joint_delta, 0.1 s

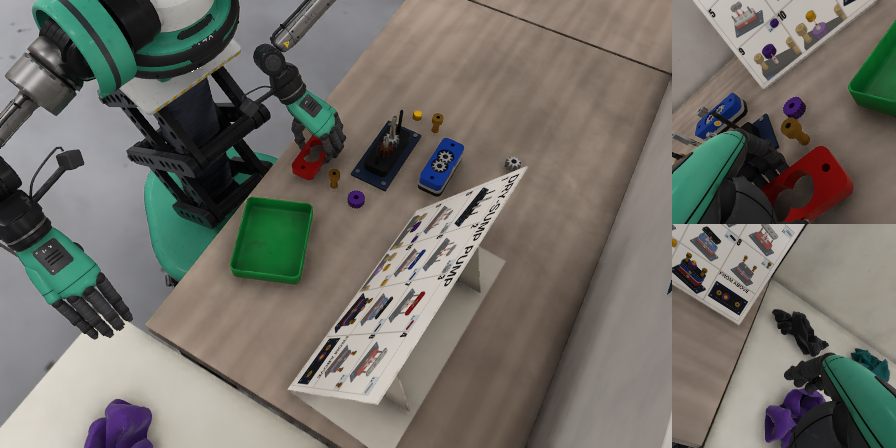R joints 17 72 32 107 75 -93 7, 462 -480 207, 0 0 -100, 100 0 0, 96, tips 15 -12 123, 21 106 124, 4 106 125, -13 107 122, -28 104 102. L joints 127 24 -118 130 63 -80 122, 418 32 32, 0 1 -100, -98 -21 0, 44, tips 16 -17 124, 20 -76 125, 4 -76 125, -12 -76 121, -28 -70 109. Torso joints 179. Base. Camera 953 -508 997, -34 39 -86, 74 67 1

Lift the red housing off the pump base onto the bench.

R500499501500500499499500t500500500 L493496497499493500506485t500463488i500521495m501512497r500504500l500500500 B500500500
